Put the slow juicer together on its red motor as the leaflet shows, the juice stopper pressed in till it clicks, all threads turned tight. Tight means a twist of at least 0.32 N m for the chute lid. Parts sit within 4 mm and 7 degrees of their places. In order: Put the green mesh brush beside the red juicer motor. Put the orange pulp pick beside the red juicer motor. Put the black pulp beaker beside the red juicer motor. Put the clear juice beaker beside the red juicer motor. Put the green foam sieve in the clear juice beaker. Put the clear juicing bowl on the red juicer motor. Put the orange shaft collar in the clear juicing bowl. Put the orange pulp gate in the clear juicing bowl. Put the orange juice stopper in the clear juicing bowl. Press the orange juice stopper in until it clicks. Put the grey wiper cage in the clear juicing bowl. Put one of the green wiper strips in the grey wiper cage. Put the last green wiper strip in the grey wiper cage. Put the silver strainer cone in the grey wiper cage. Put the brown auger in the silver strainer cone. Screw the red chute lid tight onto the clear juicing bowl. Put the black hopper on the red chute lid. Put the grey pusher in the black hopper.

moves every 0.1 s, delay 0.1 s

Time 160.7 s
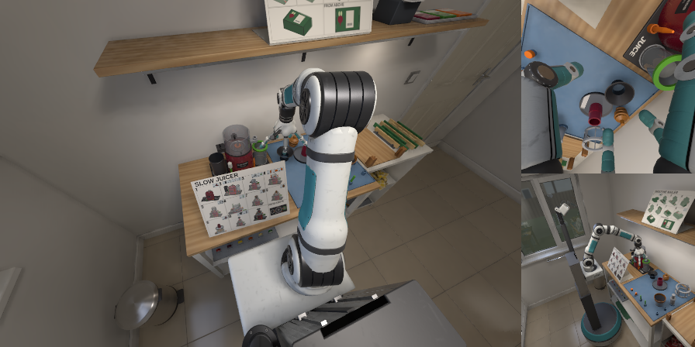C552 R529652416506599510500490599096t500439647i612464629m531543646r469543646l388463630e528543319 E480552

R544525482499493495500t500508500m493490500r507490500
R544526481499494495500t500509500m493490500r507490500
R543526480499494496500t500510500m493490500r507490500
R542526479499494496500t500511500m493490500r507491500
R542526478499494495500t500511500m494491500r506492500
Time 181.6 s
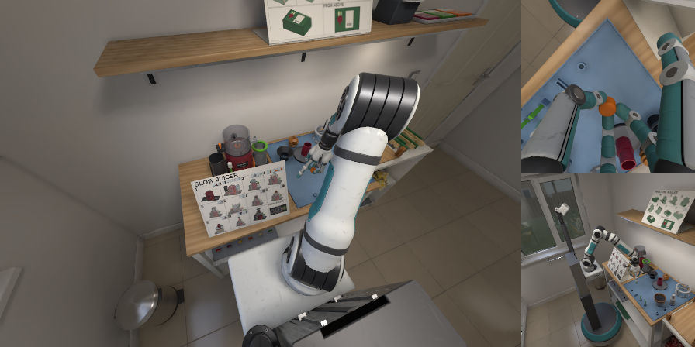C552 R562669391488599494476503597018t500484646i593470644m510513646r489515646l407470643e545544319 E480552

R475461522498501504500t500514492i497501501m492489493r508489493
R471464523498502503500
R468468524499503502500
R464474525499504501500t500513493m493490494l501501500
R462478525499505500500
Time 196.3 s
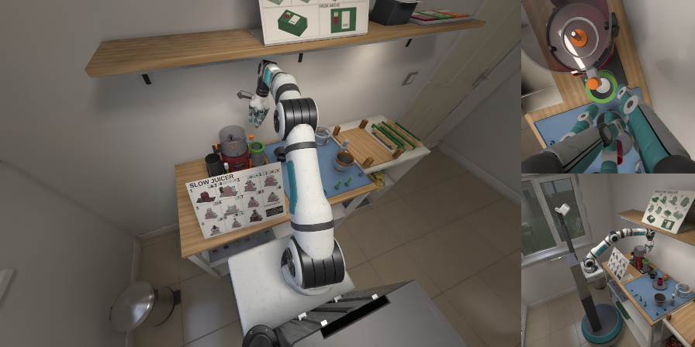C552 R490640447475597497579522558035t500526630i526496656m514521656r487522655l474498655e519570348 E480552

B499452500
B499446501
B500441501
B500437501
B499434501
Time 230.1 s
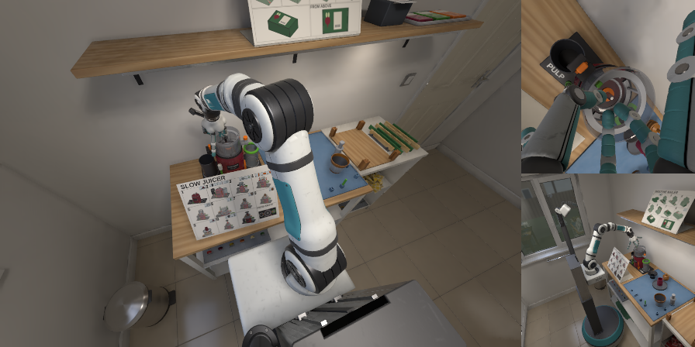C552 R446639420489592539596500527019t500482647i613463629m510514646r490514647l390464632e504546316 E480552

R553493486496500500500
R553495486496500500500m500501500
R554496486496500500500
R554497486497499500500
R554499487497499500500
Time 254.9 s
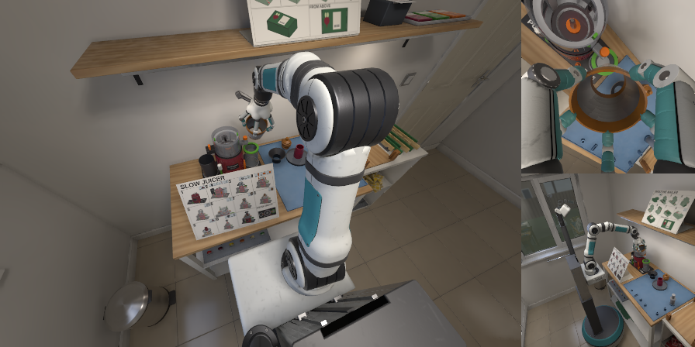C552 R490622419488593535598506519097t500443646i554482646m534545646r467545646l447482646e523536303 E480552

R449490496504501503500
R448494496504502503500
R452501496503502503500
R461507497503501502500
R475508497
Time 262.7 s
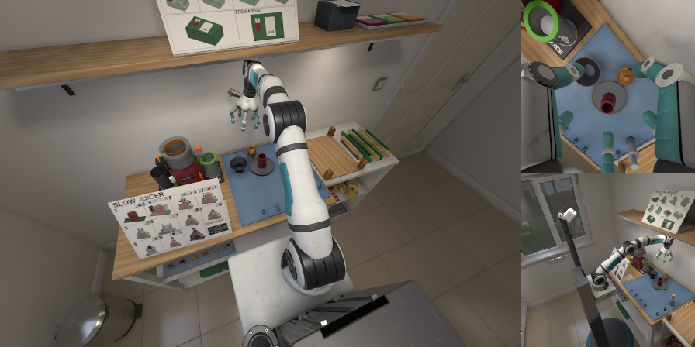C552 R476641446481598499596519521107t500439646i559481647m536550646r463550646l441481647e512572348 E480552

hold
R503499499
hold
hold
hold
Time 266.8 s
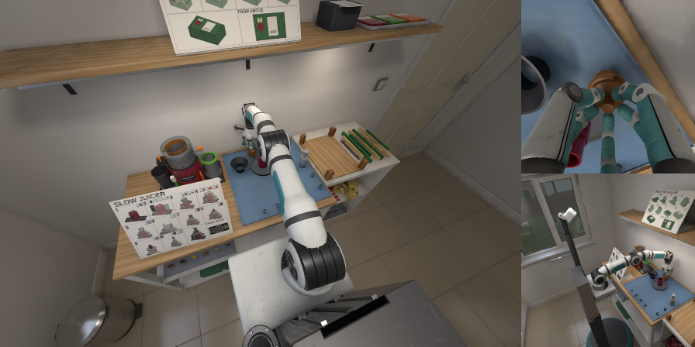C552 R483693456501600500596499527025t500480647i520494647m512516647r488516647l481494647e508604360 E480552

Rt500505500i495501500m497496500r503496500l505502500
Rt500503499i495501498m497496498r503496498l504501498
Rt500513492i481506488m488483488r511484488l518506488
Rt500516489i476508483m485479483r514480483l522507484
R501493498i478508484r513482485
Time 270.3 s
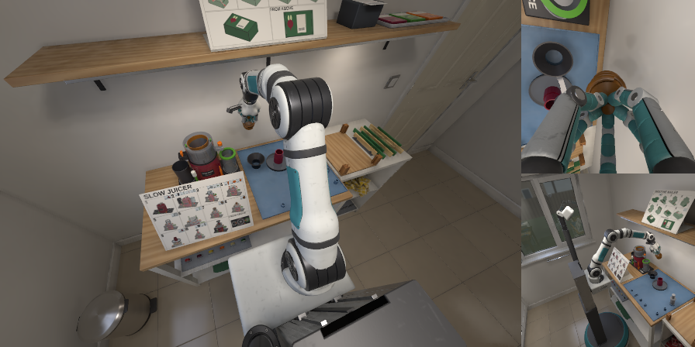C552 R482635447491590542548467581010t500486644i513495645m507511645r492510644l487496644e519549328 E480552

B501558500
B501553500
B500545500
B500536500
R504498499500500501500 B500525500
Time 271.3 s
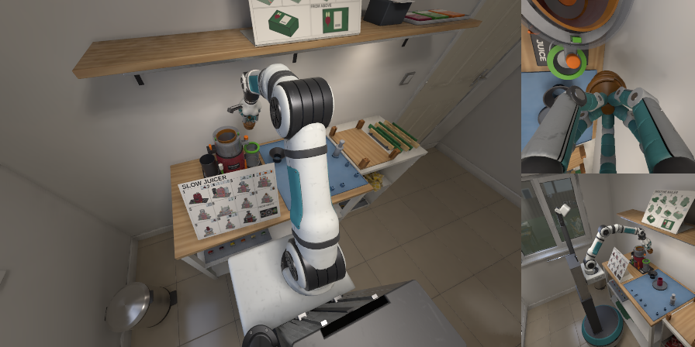C552 R483635447490590542548468581010t500486644i513495645m507511645r492510644l487496644e516549326 E480552

hold
hold
hold
hold
R500491494502495498500
R498483489505490496500
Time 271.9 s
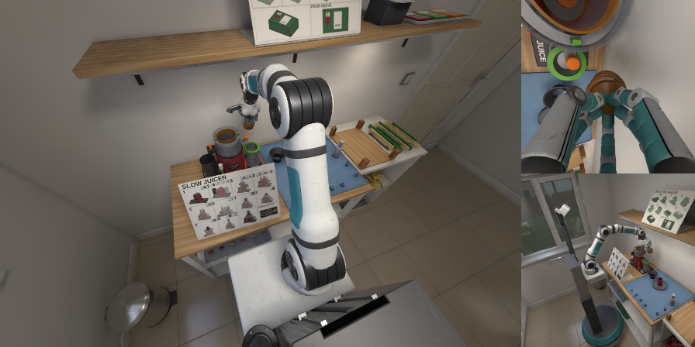C552 R482635447490590542548467581010t500486644i513495645m507511645r492510644l487496644e516549326 E480552

R496478485507486495500
R494477484506484494500
R492478483506484494500m477465458l536512466
R489481482505484493500
R486485481504484493500
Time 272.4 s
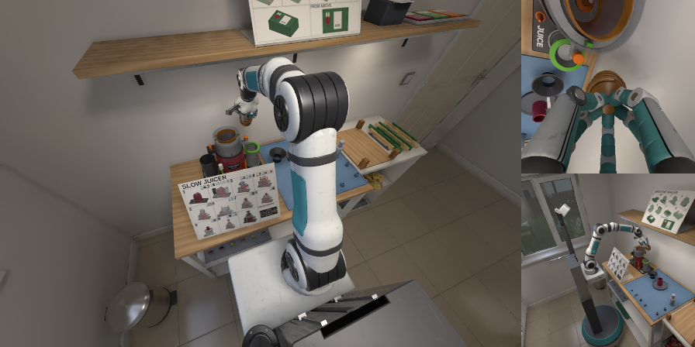C552 R479625440487587549523455586010t500486644i513495645m507511645r492510644l487496644e517542316 E480552

R483488480503483493500
R479492478502483493500
R477496476501483493500
R474499476500483493500
R474502477500484493500
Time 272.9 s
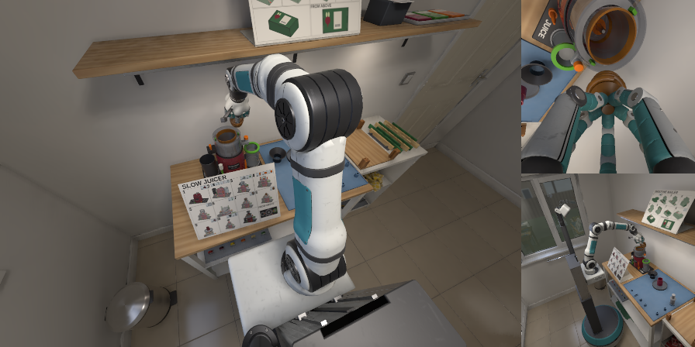C552 R468620429484586548489450586010t500486644i513495645m507511645r492510644l487496644e517538308 E480552

R477506480500486494500
R483509484500489496500
R492506490500494498500
R499501496500498500500
hold
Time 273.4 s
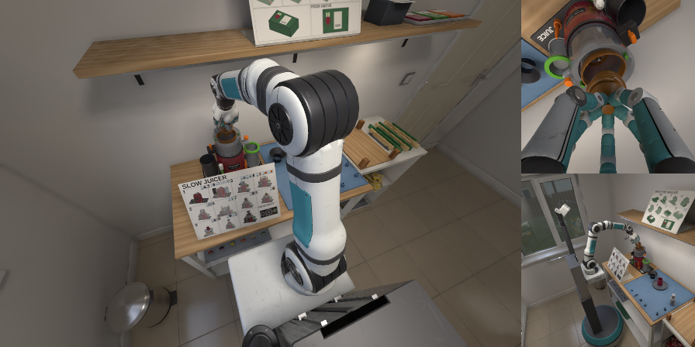C552 R457623420482588545465452580010t500486644i513495645m507511645r492510644l487496644e515538306 E480552

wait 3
R502499500
hold
hold
R501498500
hold
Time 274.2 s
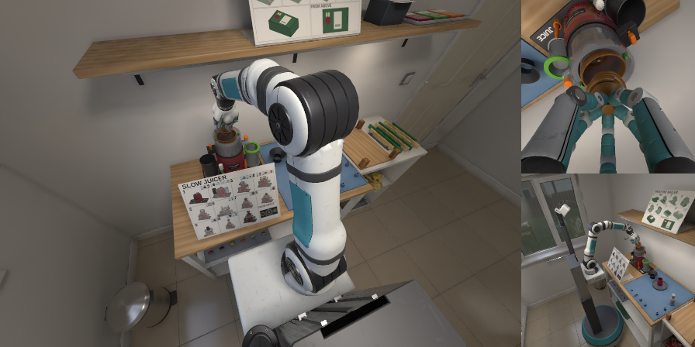C552 R457623420481588544465452580010t500486644i513495645m507511645r492510644l487496644e515538306 E480552

R501499500499500500500
R501504502496500499500m478464457r523470466l536512467
R500511504493500497500
R499515506492500497500
R499514507491500497500
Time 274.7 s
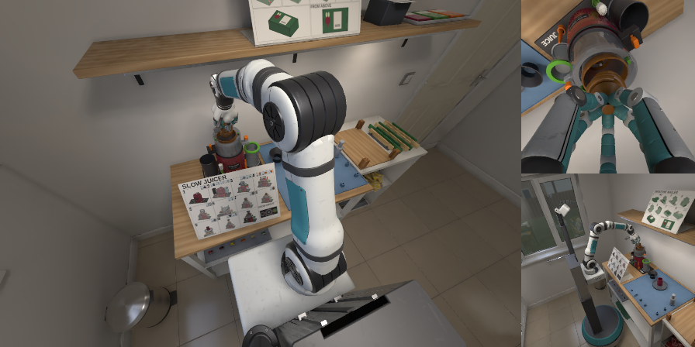C552 R456627421484591538463459584010t500486644i513495645m508510645r492510644l487496644e513540310 E480552

R500512506491500497500
R499512506491500497500
R499512506491500496500
R499511507490500496500
R499510507490500497500
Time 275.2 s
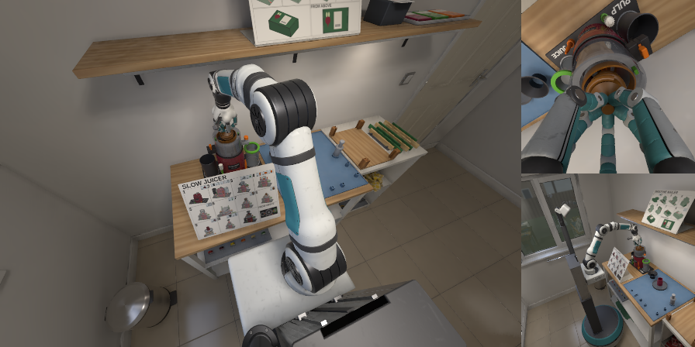C552 R455635424490597521461477589010t500486644i513495645m508510645r492510644l487496644e507548322 E480552

R499509507491500497500
R499507505493500498500
R499504504494500498500
R500502503495500498500
R500502503496500498500
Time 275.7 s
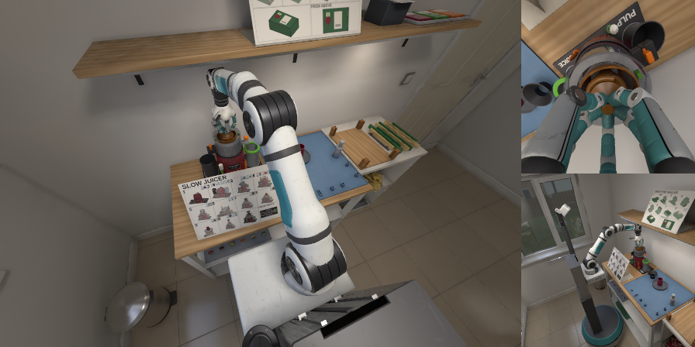C552 R454639427495600506461493592010t500486644i513495645m508510645r492510644l487496644e502558333 E480552

R501504502496500499500
R501507502497500499500
R501511501
R501514500
R502514499
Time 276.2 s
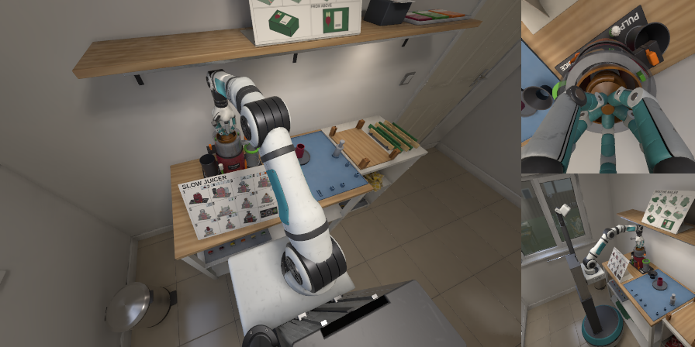C552 R453644428497600501460498592010t500486644i513495645m508510645r492511644l487496644e500564338 E480552

R502511499
Ri461512460m477465456r522470467l536511468
hold
hold
R501499499
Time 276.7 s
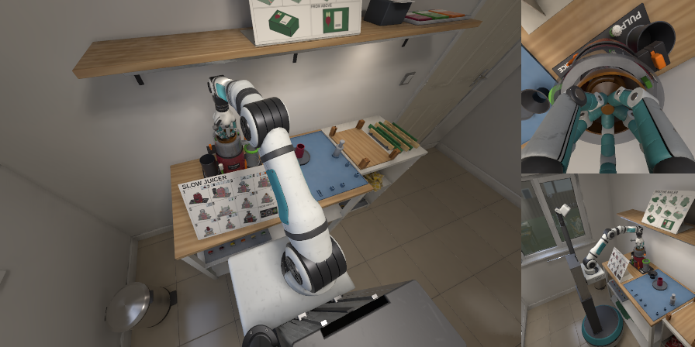C552 R453648428497600501460498592010t500486645i512495645m507510645r492510644l487496644e500565338 E480552

hold
hold
hold
R501499499499500500500t500516490i477507483m486478482r513483486l521507486
Rt500501500i499500500m500499500r500499500l501500500
Rt500499500i501500500m501500500r500501500l499500500
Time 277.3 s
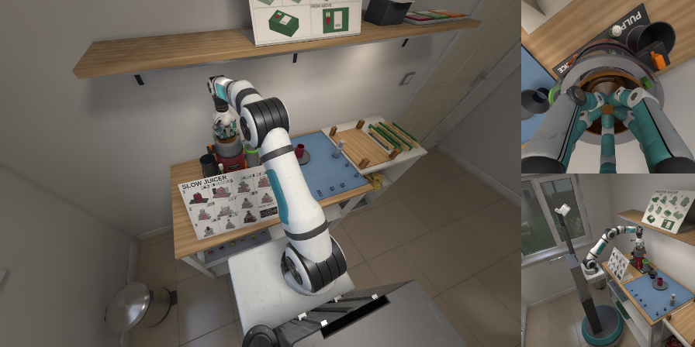C552 R453648428498600500460499592011t500486645i513495645m507510645r492510644l487496644e500565339 E480552

Rm500500499
R502499499t500500499m500500499r500500499l500500499
Rt500500499i500500499r500500499l500500499
Rt500496499i504499499m503503499r497504499l496499499
Rt500492500i508497500m506507500r495507500l492497500
Rt500491501i508497501m506508500r495507501l492497501
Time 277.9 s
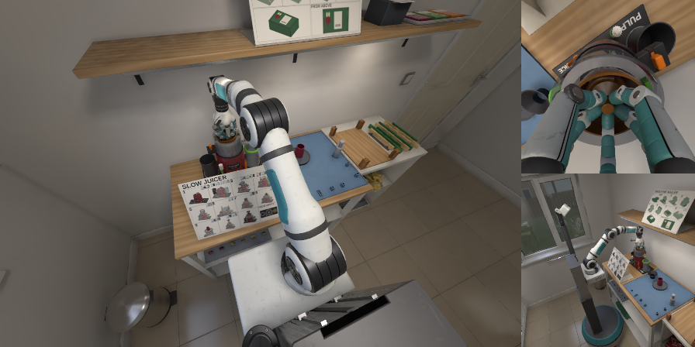C552 R453649428498600500460499592017t500483645i516494645m509513645r490513645l484495645e500566339 E480552

Rt500495502i506498502m504505502r497505502l495498502
R501496499
R502490499i501500501l499500502
R502485499l499500501
R502484499
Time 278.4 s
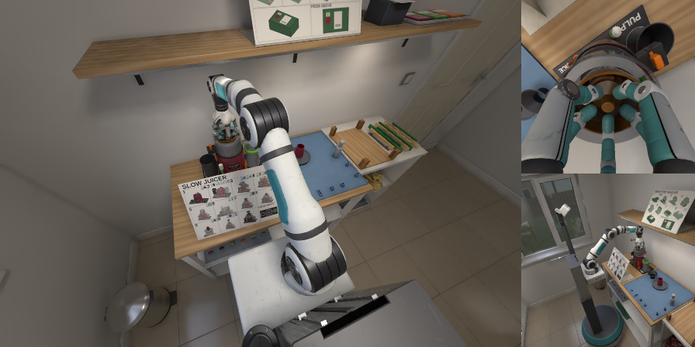C552 R453647428498600500460499592034t500475647i524492647m515520647r486520646l477492646e500565338 E480552

R501488499
R501494500
hold
R502499499
hold
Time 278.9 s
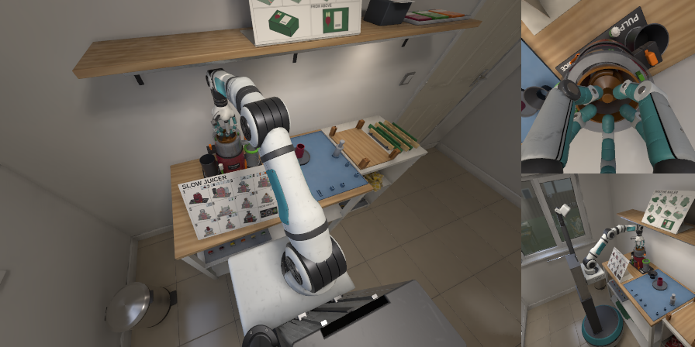C552 R453642429498600500460499592034t500475647i524492647m515520647r486520646l476492647e500565338 E480552

hold
hold
R502499499501497501500t500498500i502500500m501502500r499501500l498500500
R503498499502493502500t500495500i505499500m503504500r497504500l495499500
R504497498502491502500t500492500i508498500m505507500r495507500l492497500
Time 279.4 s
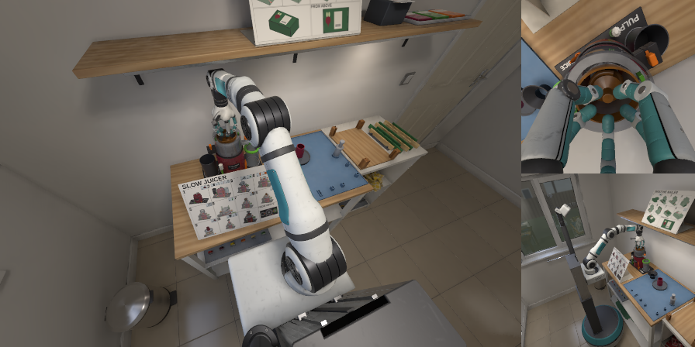C552 R453642428497600501457498590035t500474647i524492647m515521647r485521646l475492647e500564337 E480552

R503498498501491502500t500490500i510497500m506509500r493509500l490496500
R503498498501491501500t500489500i511496500m507510500r493510501l489496500
R504498499502491501500t500488500i512496500m507510500r493510501l489496500
R504498499502492502500t500490500i510497500m506508500r494508500l490497500
R504498498501492502500
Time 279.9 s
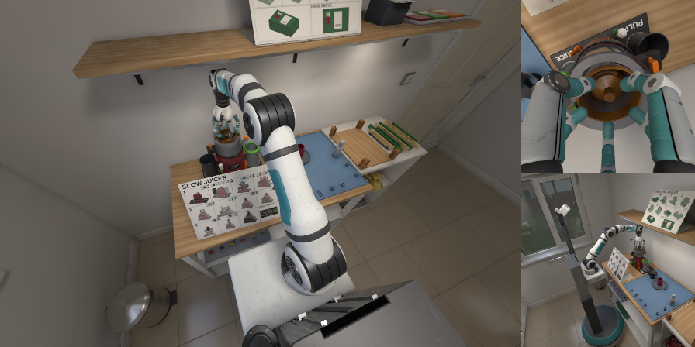C552 R454642428494600503443494582066t500458647i539487647m524533647r476533647l461487647e502561336 E480552

R503498498502491501500m502503500
R503498498502491501500
R503498498502491502500r499501500
R503498499502491502500
R503498498502491501500
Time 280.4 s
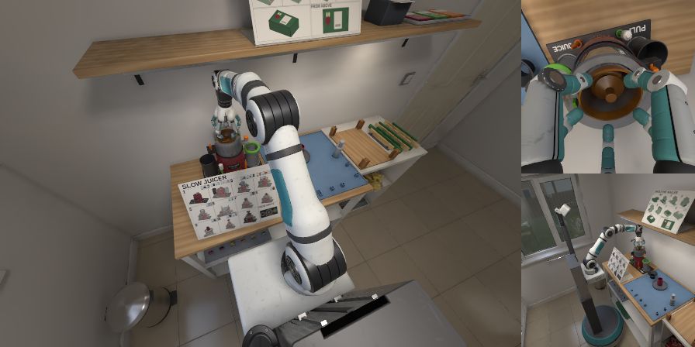C552 R455641428490599505430489571076t500454647i543486647m527537647r473537646l456486647e504558334 E480552

R503498498502491501500
R504498498502491501500
R504498498502492501500
R503497499502492502500
R503498499502491502500
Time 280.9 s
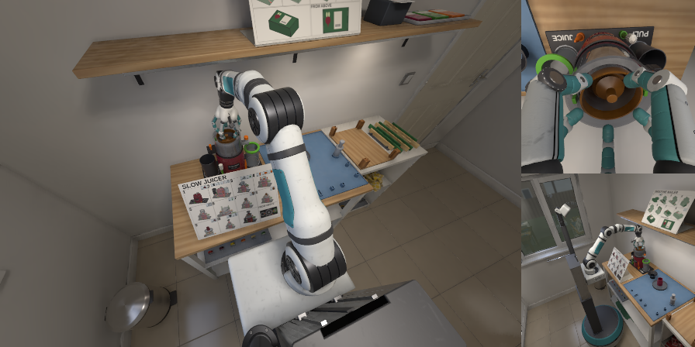C552 R456641427487599507420486558076t500454647i543486647m527537647r473537646l456486647e505556332 E480552

R504498498503491501500
R504498498502492501500
hold
R501499500501499500500
hold
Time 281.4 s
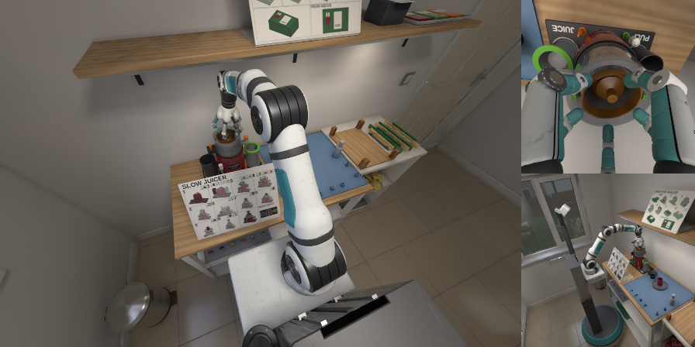C552 R457640427485598508414483547076t500454647i543486647m527537647r473537646l456486647e507555331 E480552

R501498499500500500500
hold
R502499499
R502500499
R502503499500499500500
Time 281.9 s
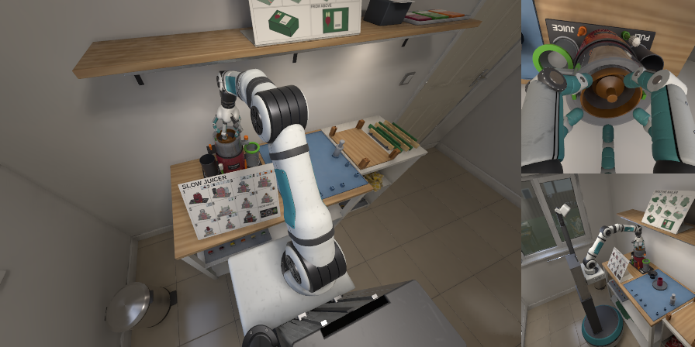C552 R457640427485598508413483547076t500454647i543486647m527537647r473537646l456486647e507554331 E480552

R501506500
R500505501500499500500
R499502501
R498500500
R498500500
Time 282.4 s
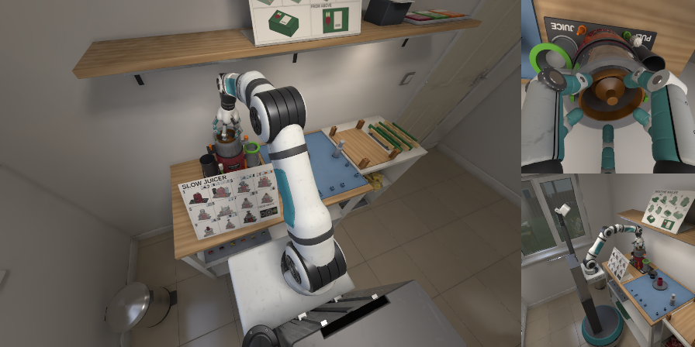C552 R456642427485599508413483546076t500454647i543486647m527537647r473537646l456486647e506556332 E480552

R498500501
R499500501
hold
R501498500
R501492499
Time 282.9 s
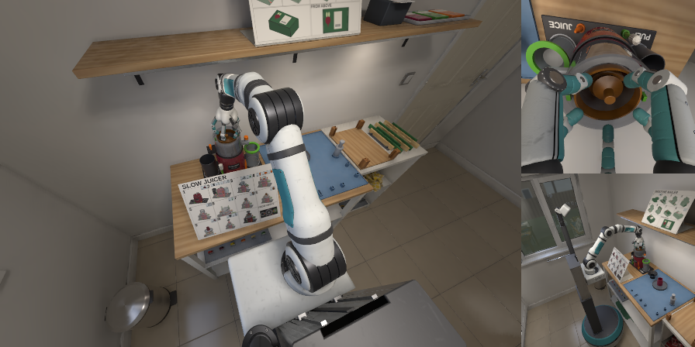C552 R455643428485599508413483546076t500454647i543486647m527537647r473537646l456486647e505557332 E480552

R502488499
R502490499
hold
hold
hold
R517496501500497500500t500497500i503499500m502503500r498503500l497499500
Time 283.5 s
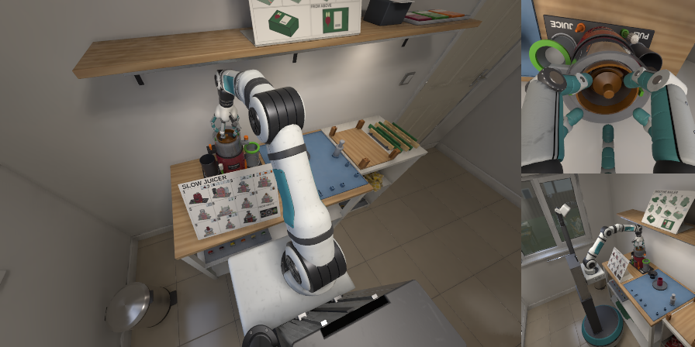C552 R455640428485599508413483546076t500454647i543486647m527537647r473537646l456486647e506556332 E480552

R535494502501494499500t500493500i507498500m504506500r496506500l493498500
R547494503501492498500t500490500i510497500m506508500r494508500l490497500
R550497504501490498500t500489500i511496500m507509500r493509500l489497500
R552503506501490498500t500489500i511496500m507510500r493509500l489496500
R553507507500490498500t500489500i511496500m507510500r493510500l489496500
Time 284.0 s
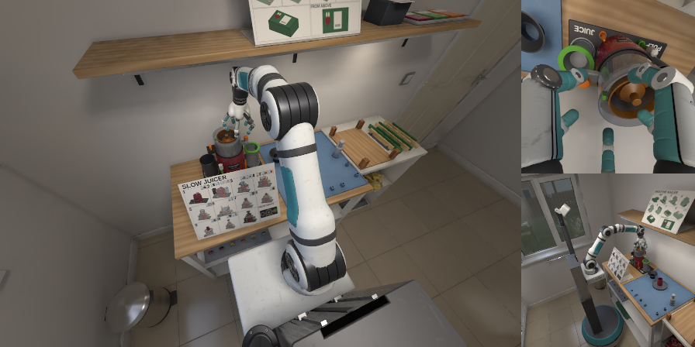C552 R472638430486599508408484535094t500444647i552483647m532544647r468544647l448483647e512552331 E480552

R552511508500489498500t500489500i511496500m507510500r493510500l489496500
R551515510500489498500t500489500i512496500m507510500r493510500l488496500
R549519511501489497500t500489500i512496500m507509500r493510500l488496500
R548521511501489497500t500489500i511496500m507509500r493509500l489496500
R547522511500489497500t500489500i511497500m507509500r493509500l489497500
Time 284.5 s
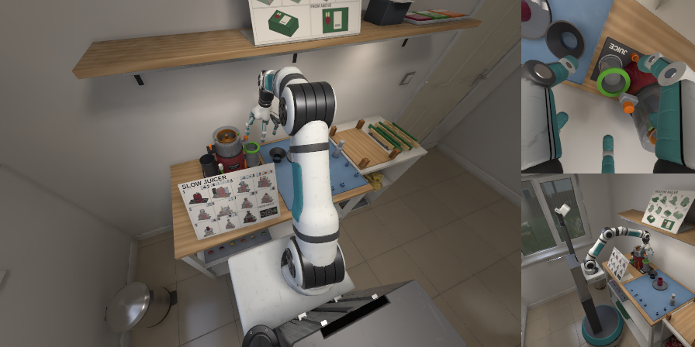C552 R500645435488599506402488515130t500427647i569477647m543559647r457559647l431477647e522554334 E480552

R547523512500490497500t500490500i511497499m507510499r493509500l489497499
R546525512500490497500t500492500i510497499m506508499r494508499l490497499
R545525512500490497500t500493500
R544526512500490497500i503499500r499502500
R544527512500489497500
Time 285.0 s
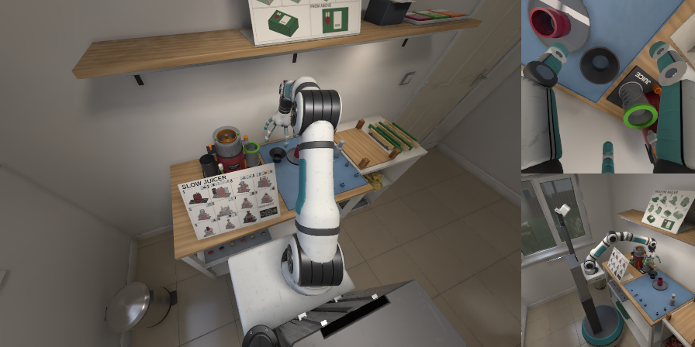C552 R525659442492600503400492495158t500412647i585472646m553572646r448572646l415472646e530562343 E480552

R544527513500489497500
R544527513500490497500
R543528512500490497500
R541528511500490497500
R534526509500492497500
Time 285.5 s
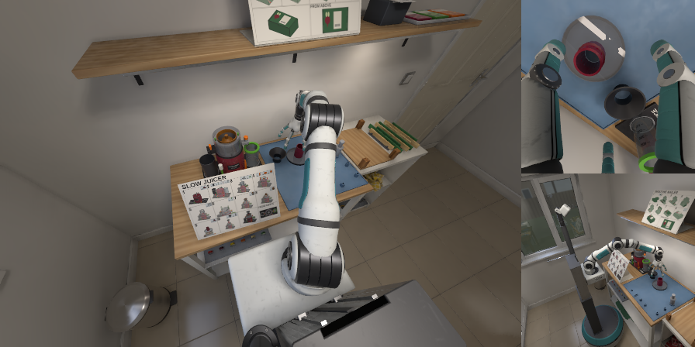C552 R549674449497600501403497475158t500409647i586472647m553573646r447572647l414472646e539577353 E480552

R524522506500494498500
R512513503
R503504500
hold
hold
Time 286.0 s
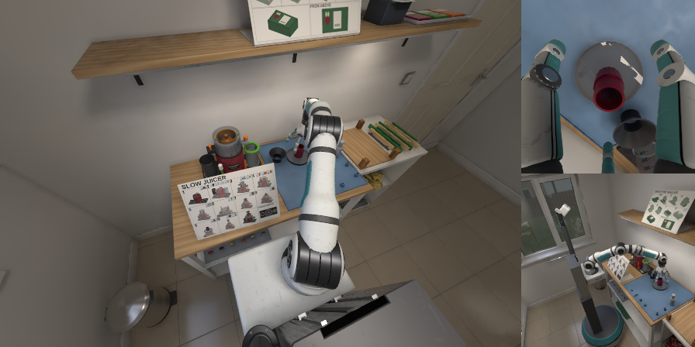C552 R560684452499600500406499466158t500409647i586472647m553573646r447572647l414472646e544587357 E480552

hold
hold
R499498499
hold
R499498499
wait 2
R499511498500500499500
R499524498
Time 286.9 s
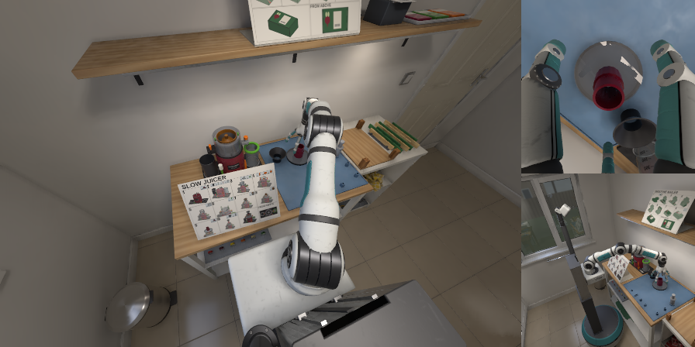C552 R560684452499600500406499466158t500409647i586472647m553573646r447572647l414472646e544587357 E480552

R499532498
R500531499
R500532498
R500532499
R500528499
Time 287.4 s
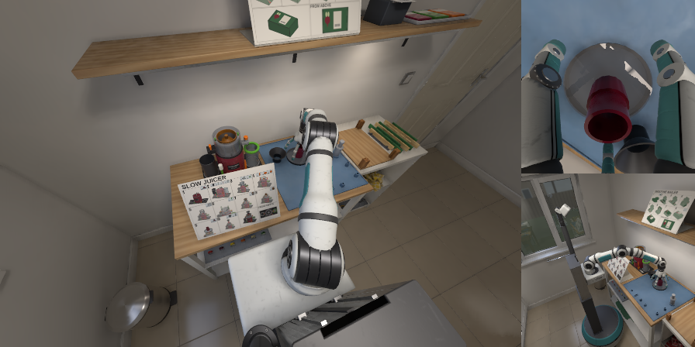C552 R559700452500600500406500466158t500409647i586472647m553573646r447572647l414472646e544596360 E480552

R500522499
R500512498
hold
hold
hold
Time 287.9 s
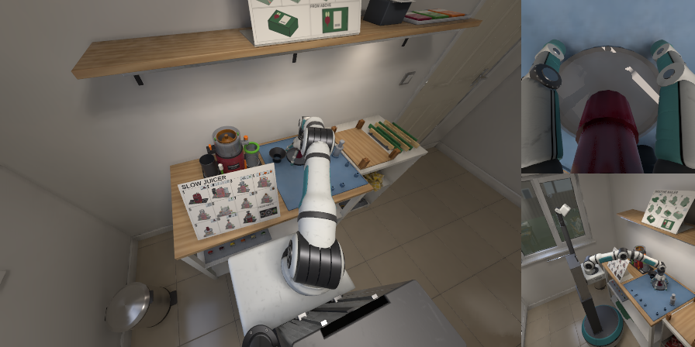C552 R559710452500600500406500466158t500409647i586472647m553573646r447572647l414472646e544602361 E480552

hold
Rt500504500i496501500m497497500r502497500l504501500
Rt500506500i495501500m496495500r503496500l505502500
Ri495501500r503496500l505502500
Rt500503500i496501500m498497500r502497500l505501500
R500499499t500503500i497501500r500501500l503501500
Rt500501500i499501500m498498501r501499501l502501501
Rt500514503i477508504m485479504r515479504l524508504
Rt500530503i455515501m471460500r529460501l547515501
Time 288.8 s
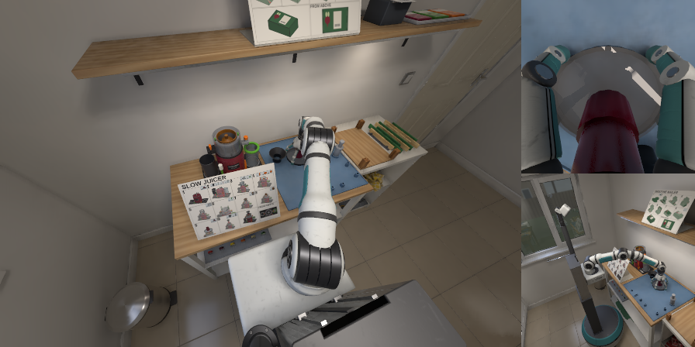C552 R559710452500600500406500466152t500416647i579474647m549568646r450569647l420474646e544602361 E480552

R500493499t500537502i446517497m466453496r534453497l556518497
R501483499t500534503i451516499m469458498r530458499l551517499
R503469499500501501500t500530503i456514500m472463499r527463500l545515500
R506458497499503503500t500526503i461513502m475467501r523468502l540513502
R501451495499504503500t500522503i467511503m478472502r520472503l535512503
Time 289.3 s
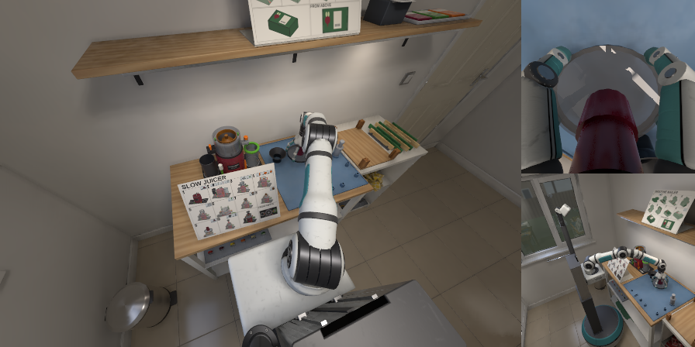C552 R560701452499600500406499467147t500417648i577475647m548565647r452566647l422474647e545598360 E480552

R490451492499504503500t500519503i471509503m481475502r518476503l531510503
R477454490499504503500t500517503i473508503m483477503r516478503l528510503
R469458489499504503500t500516503i475508503m484479503r515480503l526509503
R464461489499503503500t500515503i476508503m484480503r514481503l525509504
R461464488499503503500i477507503m485481503r513481503l525508504
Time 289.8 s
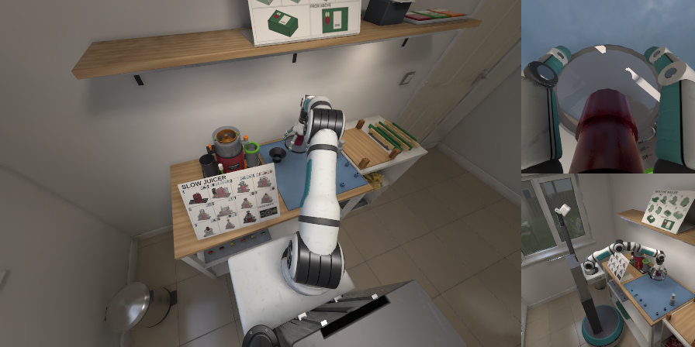C552 R550677448493600499403493475148t500417648i577474647m548565647r452566647l421474647e542581354 E480552

R461466488499503503500r513482503l524508504
R460468488499503503500r514481503l525509503
R458469488500503503500t500516503i476507503m485480503l526509503
R458470488500503502500
R457470488499503502500
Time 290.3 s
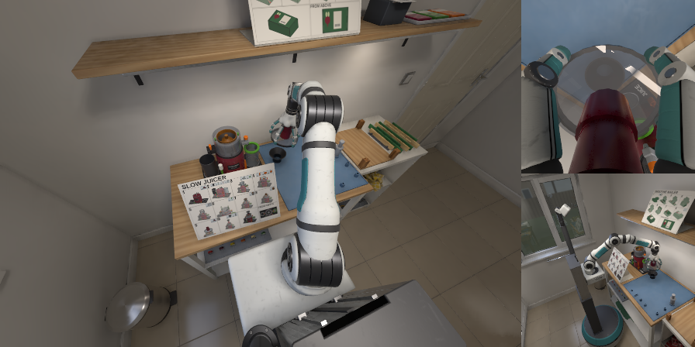C552 R528660442488599499403488480148t500417648i577474647m548565647r452566647l421474647e533567346 E480552

R457472488499503502500
R456474488499503502500
R455475488499503502500
R454477488500503501500
R453480488500503500500
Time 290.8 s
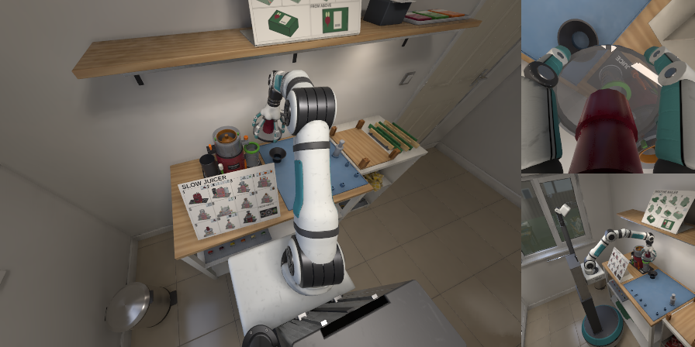C552 R504646436486599498402486487148t500417648i577474647m548565647r452566647l421474647e524558339 E480552

R452484488500503500500
R451488489500503499500
R450491490500503498500
R450495491500503496500
R451498493500502495500
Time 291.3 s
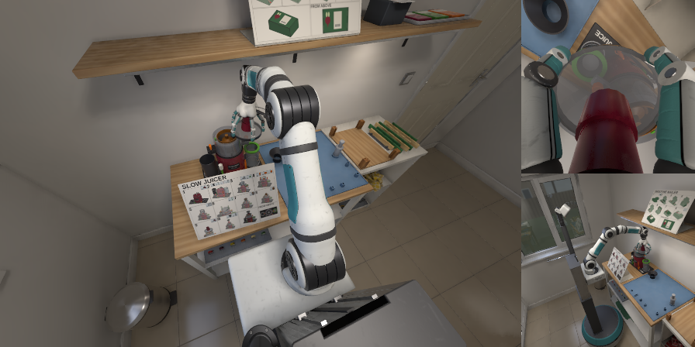C552 R477640431489599499401489492148t500417648i577474647m548565647r452566647l421474647e514556335 E480552

R453499494500502494500i475506503
R458501496500502494500
R465504497501502495500
R477505498501502497500
hold
